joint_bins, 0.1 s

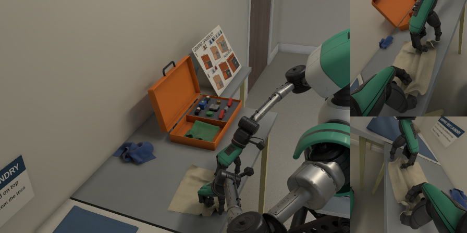R joints 74 50 -95 119 52 -47 26, 406 -49 820, -3 -4 -100, 61 79 -5, 42, tips 15 18 125, 24 75 126, 6 75 125, -10 40 66, -22 39 59. L joints 69 64 -92 127 41 -49 44, 400 128 820, -5 2 -100, -84 55 5, 42, tips 15 -18 124, 24 -75 125, 6 -75 125, -10 -40 66, -21 -39 59. Torso joints 260. Base. Camera 19 1115 1838, 40 -76 -51, -90 -43 -6

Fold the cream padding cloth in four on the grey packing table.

128 129 128 129 128 128 128 112 128 128 128 128 128 128 128 128 128 128 128 128 128 128 128 128 130 128 130 127 128 128 112 128 128 128 128 128 128 128 128 128 128 128 128 128 128 128 128 128 128 128
